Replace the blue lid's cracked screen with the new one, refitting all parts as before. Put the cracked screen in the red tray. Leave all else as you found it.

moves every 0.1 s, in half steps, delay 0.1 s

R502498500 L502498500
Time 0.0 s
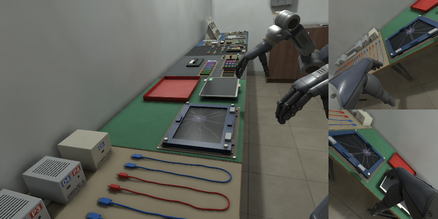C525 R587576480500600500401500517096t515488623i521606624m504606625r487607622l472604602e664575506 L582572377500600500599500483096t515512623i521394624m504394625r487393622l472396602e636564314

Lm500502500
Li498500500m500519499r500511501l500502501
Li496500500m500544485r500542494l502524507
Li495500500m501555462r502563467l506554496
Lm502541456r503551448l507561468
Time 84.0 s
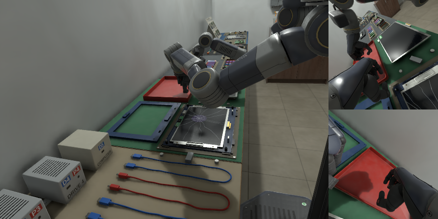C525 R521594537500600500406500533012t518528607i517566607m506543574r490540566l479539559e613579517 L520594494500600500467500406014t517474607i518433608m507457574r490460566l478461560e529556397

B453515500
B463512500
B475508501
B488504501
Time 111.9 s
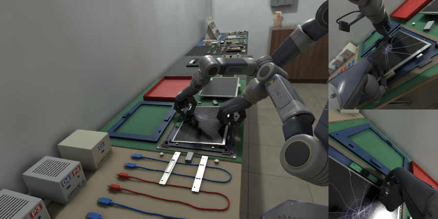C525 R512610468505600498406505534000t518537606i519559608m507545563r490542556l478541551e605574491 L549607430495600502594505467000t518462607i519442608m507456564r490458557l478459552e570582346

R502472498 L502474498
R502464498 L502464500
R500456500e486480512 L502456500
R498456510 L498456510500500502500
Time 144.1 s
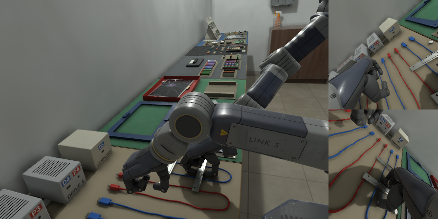C525 R513613375502600504406500534014t517526606i517568608m506543574r490540566l479539560e587552426 L480594345500600500594500467011t517471606i517434608m507456574r490460566l478461560e575557305

Rt501505500i501495500
hold
Rt500504500i500495500
Rt500502500i501495500
Ri501495500
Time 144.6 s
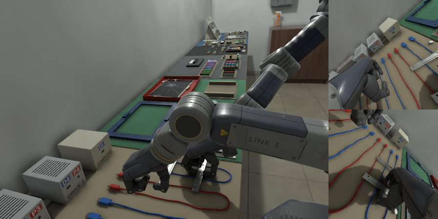C525 R513612375502600504406500534007t518531606i518563608m506543574r490540566l479539560e587552426 L480594345500600500594500467011t517471606i517434608m507456574r490460566l478461560e575557305

Rt500502500i501494500
Rt500499500i500498499
Rt500502498i500497497m500500499r500501499l500500499
R504498501t500503498m500500497r500501498l500500497
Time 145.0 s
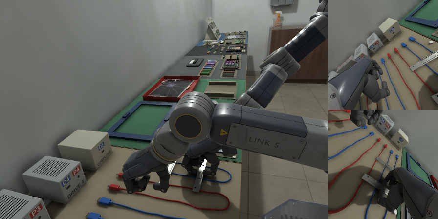C525 R513612375501600504406500534005t518531606i518559608m506543574r490540565l479539560e587552426 L480594345500600500594500467011t517471606i517434608m507456574r490460566l478461560e575557305

R504492501t500505498i500496498r500500497
R502480502m500500497r500500497
R502466502m500500497l500501498
R502462509500494500500i501495498
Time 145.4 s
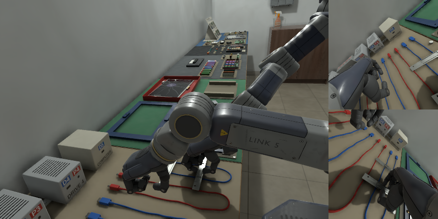C525 R513609375501600504406500534004t517532606i518560608m506543570r490540562l479539556e586552427 L480594345500600500594500467011t517471606i517434608m507456574r490460566l478461560e575557305

R503464519500482500500
R504476531500470500500e486522566
R505488540500462500500e491528580
R504496543500456500500e499532583
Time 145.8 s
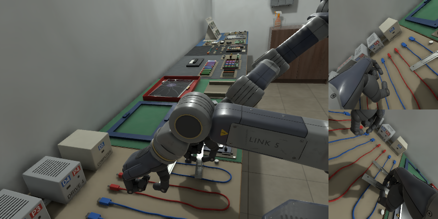C525 R514603380501600504402500518004t517532607i518560608m506543569r490541562l478540556e584555436 L480594345500600500594500467011t517471606i517434608m507456574r490460566l478461560e575557305

R504498543500452500500
R504498542500452500500 L498496522
R504498542500454500500 L487496561e466490520
R502498541500454500500 L479498590e449488533
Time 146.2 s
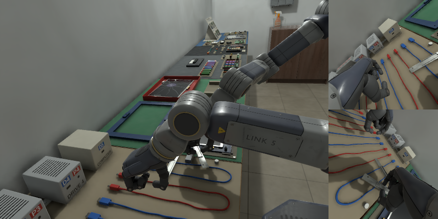C525 R514603389499600504401500483004t517532607i518560608m506543569r490541562l478540556e585562454 L479594348500600500594500467011t517471606i517434608m507456574r490460566l478461560e574557306

R502500541500452500500 L477498600e445490543
R503500537500452500500 L478498598e446490549
R504498533500454500500 L478498596e448488551
R502496531500454500500 L478498596e449486556
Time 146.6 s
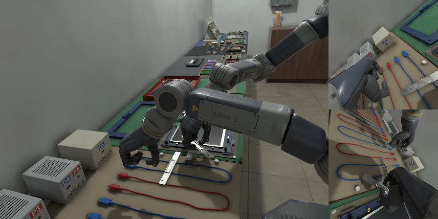C525 R514603398497600504416500446004t517532607i518560608m506543569r490541562l478540556e588565468 L473594372500600500594500467011t517471606i517434608m507456574r490460566l478461560e560554317

R502498531500452500500 L478496596
R501498529500452500500 L477496591
R501498525500452500500 L480498588
R504500523500452500500 L484498576
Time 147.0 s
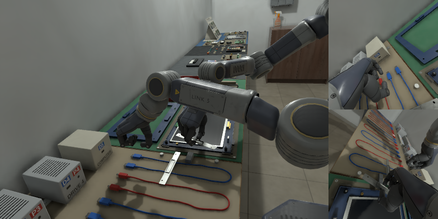C525 R514603403496600503440500420004t517532607i518560608m506543569r490541562l478540556e588563473 L467594392500600500594500467011t517471606i517434608m507456574r490460566l478461560e551551331

R504502521500454500500 L488496565
R503506517500462500500 L490506551
R504518513500474500500 L493520539e487494536
R502520509500486500500 L496522524
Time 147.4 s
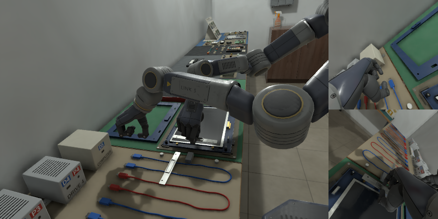C525 R514606407496600501465500406004t517532607i518560608m506543569r490541562l478540556e587561473 L465596404500600500594500467011t517471606i517434608m507456574r490460566l478461560e546549340

L500510510
hold
R504498501
hold
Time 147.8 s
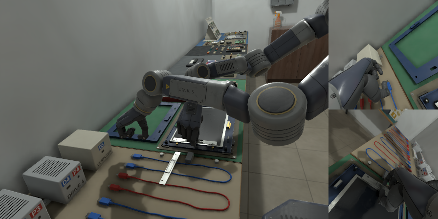C525 R514607408496600501467500406004t517532607i518560608m506543569r490541562l478540556e587561473 L464597405500600500594500467011t517471606i517434608m507456574r490460566l478461560e546549341

L502498500
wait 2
R504504499500502500500
R504508499500504500500
R504508501
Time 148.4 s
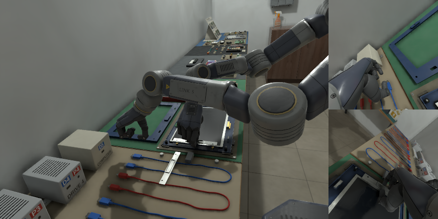C525 R514608407496600502465500406004t517532607i518560608m506543569r490541562l478540556e588562473 L464597405500600500594500467011t517471606i517434608m507456574r490460566l478461560e546550341

R502506500
hold
R502500500
hold
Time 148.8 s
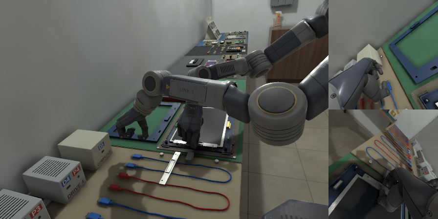C525 R514609407496600502465500406004t517532607i518560608m506543569r490541562l478540556e588562472 L464597405500600500594500467011t517471606i517434608m507456574r490460566l478461560e546549341

R504500501
R504502501
hold
R502502502
R502502500
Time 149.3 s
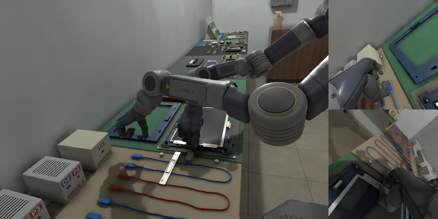C525 R514610407496600502465500406004t517532606i518560608m506543569r490541562l478540556e588563472 L464597405500600500594500467011t517471606i517434608m507456574r490460566l478461560e546549341

hold
R504500501
hold
hold
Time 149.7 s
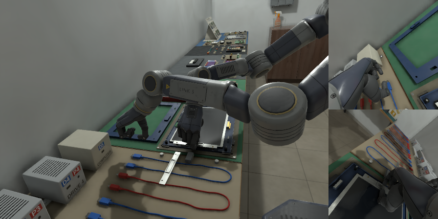C525 R514610407496600502465500406004t517533606i518560608m506543569r490541562l478540556e588563472 L464597405500600500594500467011t517471606i517434608m507456574r490460566l478461560e546549341

hold
Rt500502499i500497499
Rt500500501i500499500
Rt500498500i500502500
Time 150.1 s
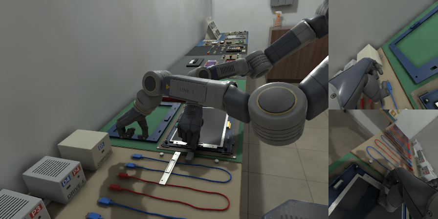C525 R514610407496600502465500406004t517533606i518560609m506543569r490541562l478540556e588563472 L464597405500600500594500467011t517471606i517434608m507456574r490460566l478461560e546549341

Rt500496501i500503500
Rt500495500i500504499
Rt500491501i499508499m500500501r500500501l500500501
Rt500490500i499508499m500500503r500500502l500500502
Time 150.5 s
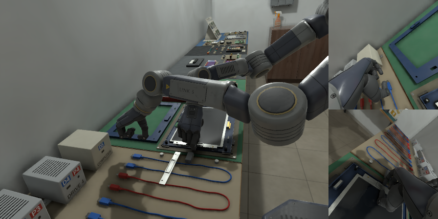C525 R514610407496600502465500406011t517528606i518565608m506543569r490541562l478540556e588563472 L464597405500600500594500467011t517471606i517434608m507456574r490460566l478461560e546549341

Rt499490500i499506500m500500504
Rm500500504r500500502l500500502
Rr500500502
hold
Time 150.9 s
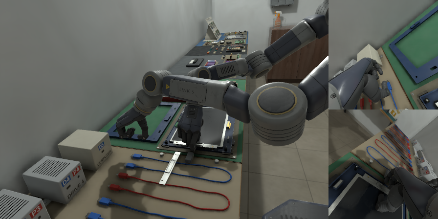C525 R514610407496600502465500406023t516519606i517571608m506543574r490540565l478540558e588563472 L464597405500600500594500467011t517471606i517434608m507456574r490460566l478461560e546549341

Rt501499501r500500502
Rt501500501m500500501l501499501
Rt501501501
hold
R502498500t501502500
R502496500
R502490498t500502500
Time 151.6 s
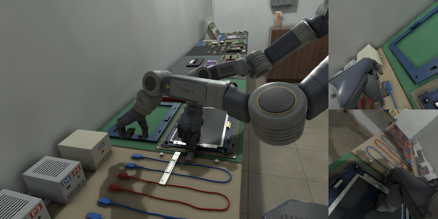C525 R514610407496600502465500406021t517520607i517571608m506543574r490540566l479539559e588563472 L464597405500600500594500467011t517471606i517434608m507456574r490460566l478461560e546549341

R502478500t500502500
R502470500t499502500
R504474501
hold
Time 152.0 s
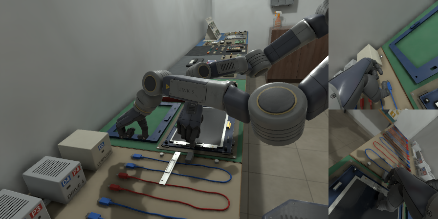C525 R514605407496600502465500406019t517523607i517571608m506543574r490540566l479539559e587561473 L464597405500600500594500467011t517471606i517434608m507456574r490460566l478461560e546549341

R502496502
hold
hold
hold
R502478500t501504500i501495500e493486507 L537498476t500502500i500498500
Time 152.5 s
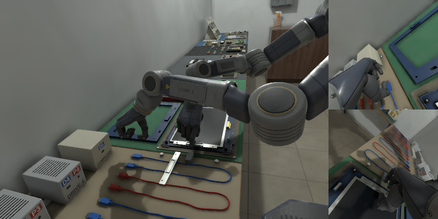C525 R514605407496600502465500406019t517523607i517571608m506543574r490540566l479539559e587561473 L464597405500600500594500467011t517471606i517434608m507456574r490460566l478461560e546549341

R503462507500502500500 L568498452498500500500
R500462533500512500500i500496500 L580498440
R497474562498524500500t500500499i499500500 L580498444498500502500e549528432
R493486590498534500500t500501499i500498499m500500499r500500499 L572500452e545522443
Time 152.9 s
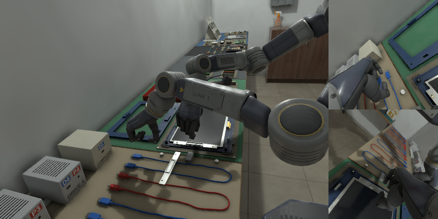C525 R513598412496600502459500409013t518527607i517566608m506543574r490540566l479539559e588560479 L477597395499600499594501467014t517473606i517432608m507456574r490460566l478461560e556556326

R492496606498540500500t500501500i500499500m500501500 L563500459496500499500
R490500610500542500500t500501500i501497499 L551500465
R490500610500542500500t500504499i501495498m500500497r500500498l500500498 L540504471498500500500
R490498608500542500500t500501500i500501500m500499500r500500501l500500501 L528532481498500500500
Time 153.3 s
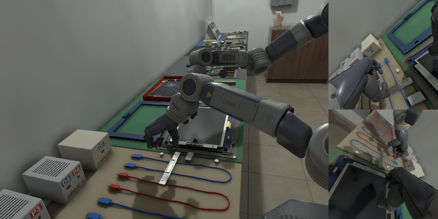C525 R511598434497600502434499425011t517528606i518564607m506544574r490540566l479539559e596564489 L489598386498600497594501467014t517473606i517432608m507456574r490460566l478461560e565561317

R490498608498542500500i499502501m500500501r500500501l500500501e530506536 L516556491e522522500
R490498610498542500500 L507542497
R489500612500542498500 L502514500
R492500608500542498500
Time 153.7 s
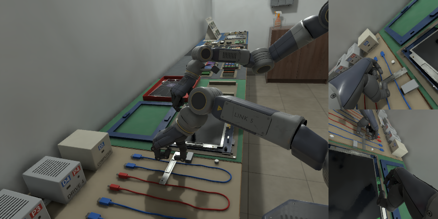C525 R508597455498600501416499446011t517529606i517565608m506544574r490540566l479539560e602566495 L492606384498600496594500467014t517473606i517432608m507456574r490460566l478461560e568564317

R492500608500542500500
R490498608500542500500
R490498608500540500500e508488522
R490498608500540500500e504484521
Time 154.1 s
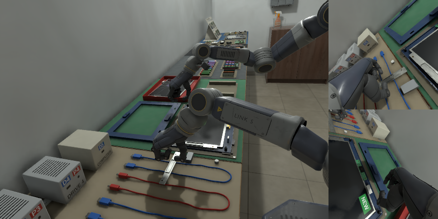C525 R506597482499600501402499480011t517529606i517565608m506544574r490540566l479539560e606565500 L492606384498600496594500467014t517473606i517432608m507456574r490460566l478461560e568564317

R491498604500542500500e499484514
R491498594500542500500e496486509
R493498582500542500500e493486507
R494498564500542500500
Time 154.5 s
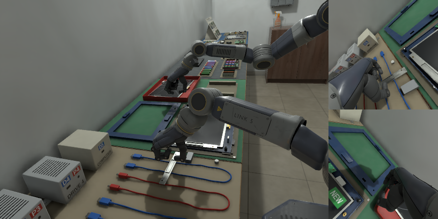C525 R503598502500600500400500507011t517529606i517565608m506544574r490540566l479539560e606563503 L492606384498600496594500467014t517473606i517432608m507456574r490460566l478461560e568564317

R497498548500538500500
R499498526500524500500
hold
hold
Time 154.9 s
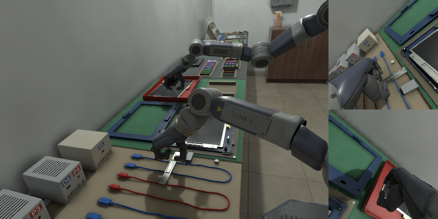C525 R502597513500600499406500533011t517529606i517565608m506544574r490540566l479539560e604561503 L492606384498600496594500467014t517473606i517432608m507456574r490460566l478461560e568564317

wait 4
R502500498
L500498498
hold
R502498498
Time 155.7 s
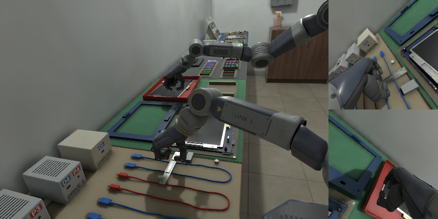C525 R502598513500600500406500533011t517529606i517565608m506544574r490540566l479539560e604561503 L492606384499600496594500467014t517473606i517432608m507456574r490460566l478461560e568564317

hold
L502502500
L502514500500502500500
L504524499500504500500
L502524498
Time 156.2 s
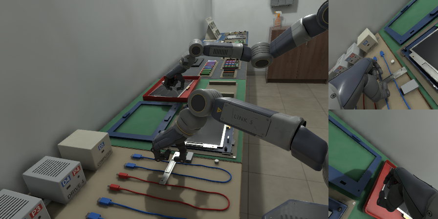C525 R502598512500600500406500533011t517529606i517565608m506544574r490540566l479539560e604561503 L492607384499600496594500466014t517473606i517432608m507456574r490460566l478461560e569565317

L502518500
L502512500
L502508500
hold
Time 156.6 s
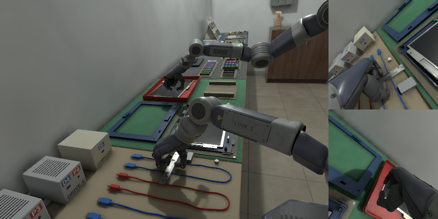C525 R502598512500600500406500533011t517529606i517565608m506544574r490540566l479539560e604561503 L492612384499600496594500465014t517473606i517432608m507456574r490460566l478461560e570566318

hold
hold
Lt500495500i500505500
hold
Li500505500
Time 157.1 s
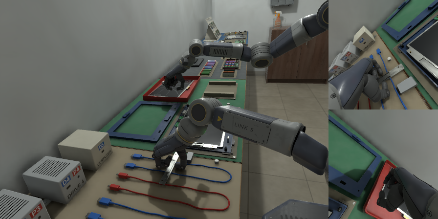C525 R502598512500600500406500533011t517529606i517565608m506544574r490540566l479539560e604561503 L492612384499600496594500465011t517471606i517435608m507456574r490460566l478461560e570567318

Li500505500
Li500505500
Lt500499500i500505500
Lt500500499i500502499
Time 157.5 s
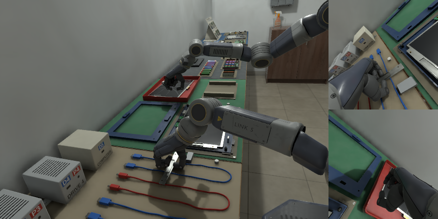C525 R502598512500600500406500533011t517529606i517565608m506544574r490540566l479539560e604561503 L492612384498600496594500465006t517469606i518440608m507456574r490460566l478461560e570567318

L502500498t501496498i501504497m500500498r500500498l501499498
Lt501493496i501506495m500500497r500500497
Li501507496m500500497l501500497
L502496500t501492496i502509496m500500497r500500497l500500497
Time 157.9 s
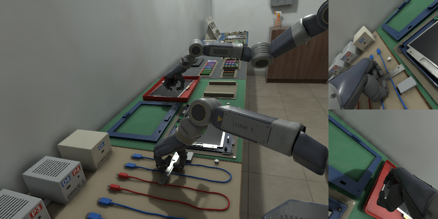C525 R502598512500600500406500533011t517529606i517565608m506544574r490540566l479539560e604561503 L492612384498600496594500465005t517468606i518440608m507456572r490460564l479460558e570567318

L502492500m500500497r500500497
L502480500t501492496m500500497r500500497l500500498
L502466498m500500497r500500497l501499498
L510460512500506500500e482480497
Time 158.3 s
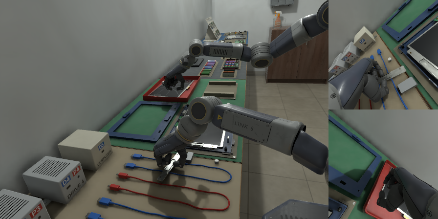C525 R502598512500600500406500533011t517529606i517565608m506544574r490540566l479539560e604561503 L492610384499600496594500465004t517468607i519441608m507456568r490460560l479460555e570565317

L521464539500518500500m500500497r500499497l500499498e479480502
L533476563500528500500e475484512
L543488583500536500500e474492522
L550496593500540500500m500499498r499499499l500499498e472494529
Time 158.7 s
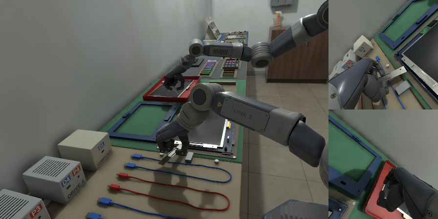C525 R502598512500600500406500533011t517529606i517565608m506544574r490540566l479539560e604561503 L496604391498600497589500454004t517468607i519441608m507456565r490459558l479459553e566563318

L551498595500540500500e469494535
L549500595500540502500e468492539
L549500595500542500500r500499499e468492543
L548498592500542500500e467490549
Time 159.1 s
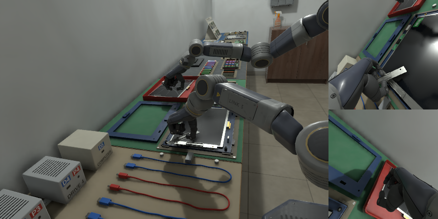C525 R502598513500600500406500533011t517529606i517565608m506544574r490540566l479539560e604561503 L506603412497600497571500430005t517468607i519441608m507455563r490459557l478458551e560561325

L548498592502540500500e466488553
L550498593502540500500e467486557
L550498593500542500500e468486563
L550498593500540500500e471484570
